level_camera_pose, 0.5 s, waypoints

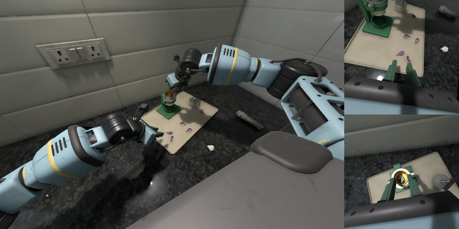R -1 344 534, -34 83 44, 80 0 60, 32. L -61 428 317, 48 73 49, 72 -1 -69, 26. Base. Head -27 45. Camera 513, 0 71 71, 100 0 0
R500586383466583544580500560032 L485607329548573549572499431026 B500500500 E500500

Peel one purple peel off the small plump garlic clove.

R528587378481579559595499533032 L485607329547573549572500430026
